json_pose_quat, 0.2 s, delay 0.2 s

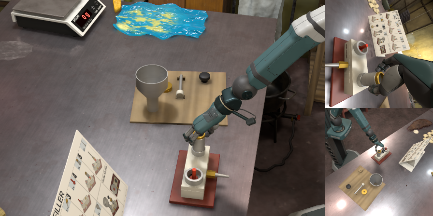R 586 -152 140, 6 -35 -94, 99 16 0, 44, tips 15 17 124, 23 76 126, 6 76 126. Base. Camera 1096 990 1334, -24 -72 -65, -94 33 -1
{"arm": {"position": [0.586, -0.152, 0.140], "rotation": [0.136, 0.637, 0.750, -0.116], "gripper": 0.044, "thumb": [0.015, 0.017, 0.124], "index": [0.023, 0.076, 0.126], "middle": [0.006, 0.076, 0.126]}, "base": [0.000, 0.000, 0.000]}

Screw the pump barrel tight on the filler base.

{"arm": {"rotation": [0.136, 0.637, 0.750, -0.117], "gripper": 0.033, "thumb": [0.015, 0.019, 0.124], "index": [0.023, 0.067, 0.126], "middle": [0.006, 0.068, 0.126]}, "base": [0.000, 0.000, -0.001]}
